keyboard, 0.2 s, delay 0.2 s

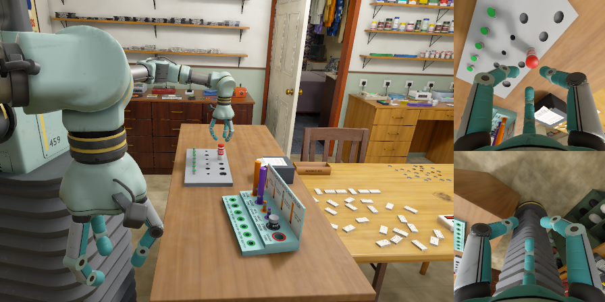R -136 290 324, 1 100 0, -99 1 -16, 43, tips 0 -29 147, 26 15 147, -25 15 146. L 1 459 1299, 0 100 -1, 30 1 96, 40, tips 0 28 147, 24 -14 146, -24 -14 146. Base. Camera 592, 2 37 93, 100 -4 0

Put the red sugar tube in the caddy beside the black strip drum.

L> f2 x1
